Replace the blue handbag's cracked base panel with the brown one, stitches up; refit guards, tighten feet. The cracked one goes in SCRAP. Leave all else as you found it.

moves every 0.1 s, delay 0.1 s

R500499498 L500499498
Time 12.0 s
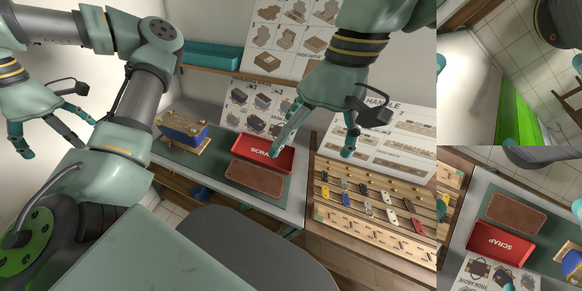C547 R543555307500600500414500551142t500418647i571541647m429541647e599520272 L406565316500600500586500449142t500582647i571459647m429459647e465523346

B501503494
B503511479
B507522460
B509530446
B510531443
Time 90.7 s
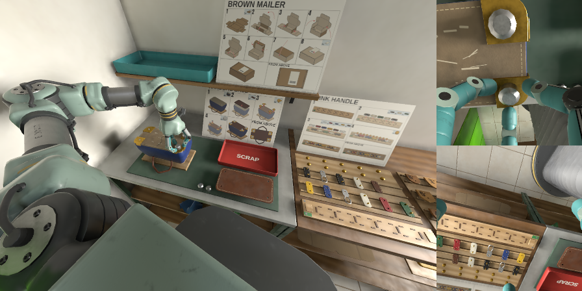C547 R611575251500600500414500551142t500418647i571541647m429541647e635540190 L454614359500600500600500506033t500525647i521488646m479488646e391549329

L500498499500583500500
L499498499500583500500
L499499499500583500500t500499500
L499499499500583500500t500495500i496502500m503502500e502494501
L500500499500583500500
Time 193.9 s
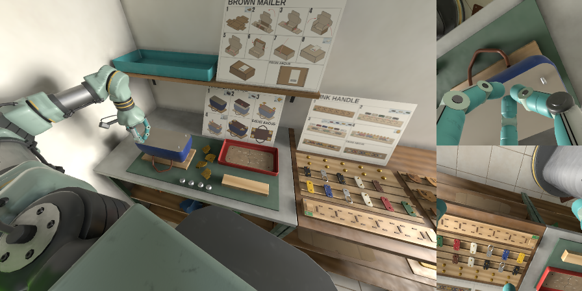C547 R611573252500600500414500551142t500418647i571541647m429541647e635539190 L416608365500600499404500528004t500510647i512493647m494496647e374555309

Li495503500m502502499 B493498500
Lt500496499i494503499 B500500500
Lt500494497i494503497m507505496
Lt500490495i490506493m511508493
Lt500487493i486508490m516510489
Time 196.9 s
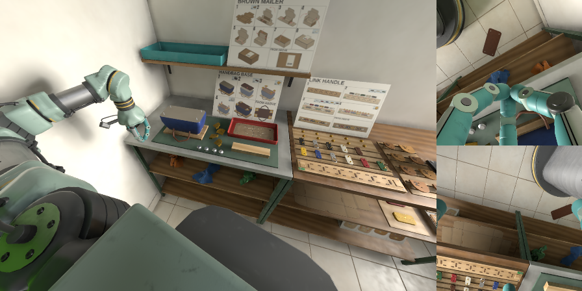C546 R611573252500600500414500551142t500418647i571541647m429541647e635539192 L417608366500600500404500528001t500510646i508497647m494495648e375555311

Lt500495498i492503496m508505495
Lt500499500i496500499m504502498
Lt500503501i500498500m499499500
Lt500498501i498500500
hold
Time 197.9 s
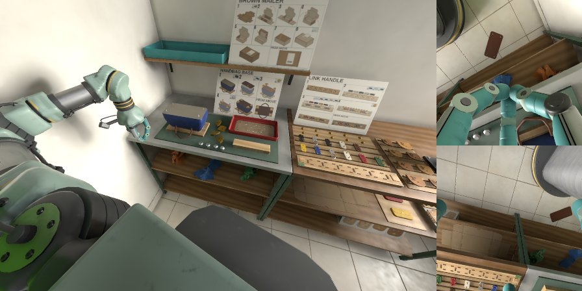C547 R611573252500600500414500551142t500418647i571541647m429541647e635539191 L416608365500600500404500528000t500508647i508497647m494495647e374555309

hold
hold
L501511495
L502525492t500511504i507495503m492495504
L503545487500502500500t500542507i539477506m460477507
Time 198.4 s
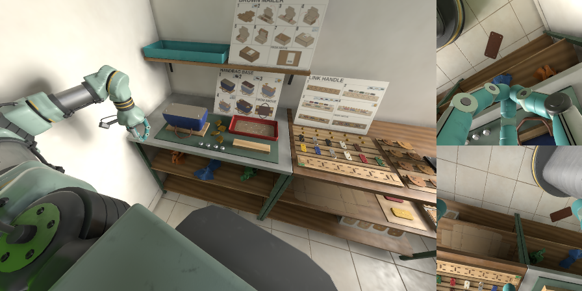C547 R611573251500600500414500551142t500418647i571541647m429541647e635539190 L416608365500600499404500528000t500508647i507498647m494496647e374555309

L504559484500504500500t500568501i560465501m440465501
L504570481500506500500t500561494i560465492m440465492
L505575479500507500500t500540490i538478489m462478489
L506577478501507499500t500519492m482490492
L506577477501507499500i506496497
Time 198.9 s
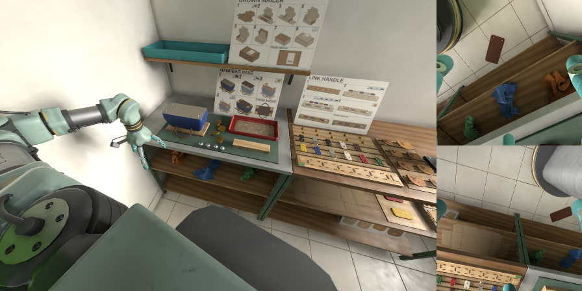C547 R611573251500600500414500551142t500418647i571541647m429541647e635539190 L418634359499600499406500534142t500584646i573459645m428457646e374557308

L506577476501507499500
L506576474500507499500t500501500i500499500m499501500
L506576472500507500500t500498501
L507575471501507500500m500501500
L507575469501507500500
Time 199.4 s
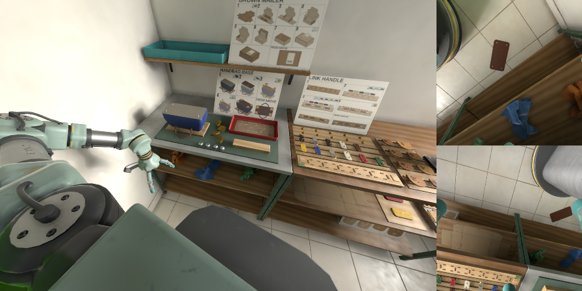C547 R611573251500600500414500551142t500418647i571541647m429541647e635539190 L420662350500600499409500542142t500589643i576456643m424456644e379559315

L508574467501508499500
L508573464500508499500
L508572463500508499500
L509571461500507499500
L509570460500507499500e523561497
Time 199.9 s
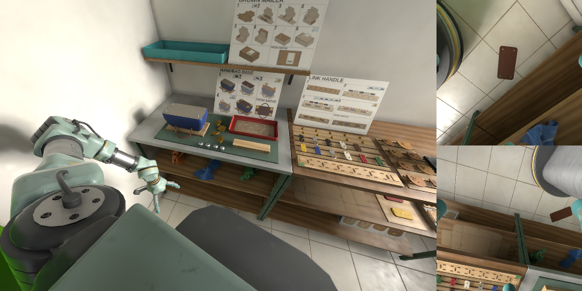C547 R611573251500600500414500551142t500418647i571541647m429541647e635539190 L423695336500600500415500552142t500587644i576456643m424457644e393576327

L510569458501507500500e518566485
L509569457501507500500e513568472
L509568455501507500500e513568466
L508565456500506500500e514564462
L506556461500506500500e514555464
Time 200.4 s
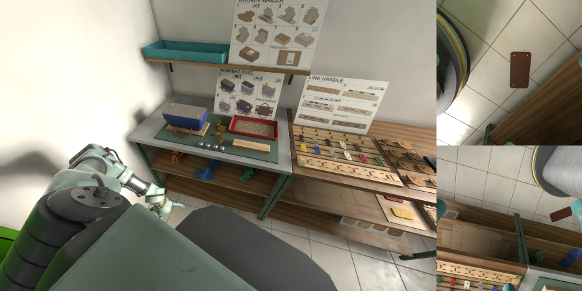C547 R611573251500600500414500551142t500418647i571541647m429541647e635539190 L426720322500600500420500559142t500587644i576456643m424457644e398597321

L505545468e514543470
L503529479501503500500
hold
hold
hold
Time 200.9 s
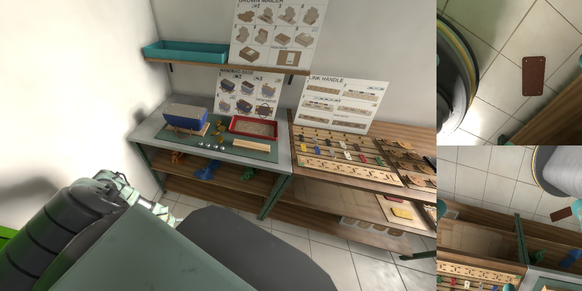C547 R611573252500600500414500551142t500418647i571541647m429541647e635539191 L428737311500600500423500564142t500587644i576456643m424457644e402613310

hold
hold
hold
L499499500
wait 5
L500499499
L501499498499499500500
L502499496498497499500
L504499494497495498500
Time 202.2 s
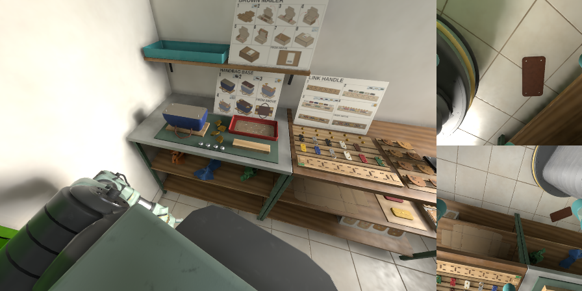C547 R611573252500600500414500551142t500418647i571541647m429541647e635539191 L428738311500600500423500564142t500587644i576456643m424457644e403613310

L506499492496494497500
L507499490495492496500
L509499489494491496500
L511498488493489495500
L514497488493487494500e500501498
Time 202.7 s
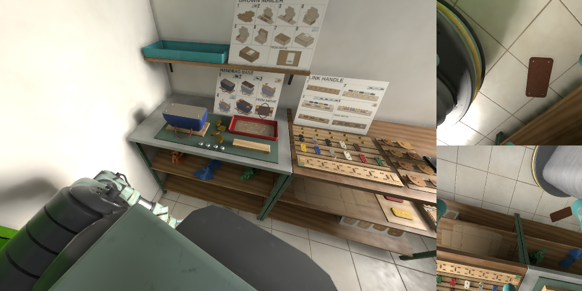C547 R611573252500600500414500551142t500418647i571541647m429541647e635539191 L431738307505600494417507556142t500587644i576456643m424457644e403613310

L516496487493486493500e498501497
L518496488493484493500e498501496
L519495488492483492500e499502497
L521494491492481492500
L523494493492480491500
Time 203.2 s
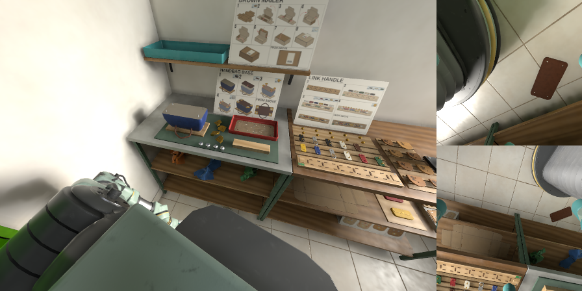C547 R611573252500600500414500551142t500418647i571541647m429541647e635539191 L438737302516598486409520536142t500587644i576456643m424457644e402614309

L525493496493478490500
L526492498493477490500
L526491502494475490500
L525491506494474491500
L523491510495472491500
